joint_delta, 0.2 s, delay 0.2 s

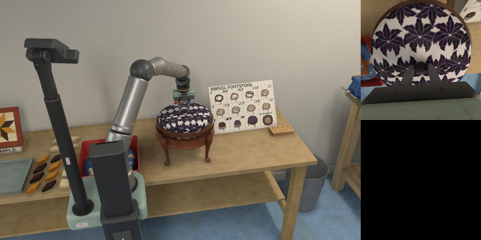R joints 44 32 5 87 -3 61 -38, 467 -370 284, 0 0 -100, -1 -100 0, 35. Torso joints 558. Base. Camera -1109 -142 1224, 84 -11 -53, -16 -99 -5

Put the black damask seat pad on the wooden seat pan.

R499500500501500498501523 B500500500
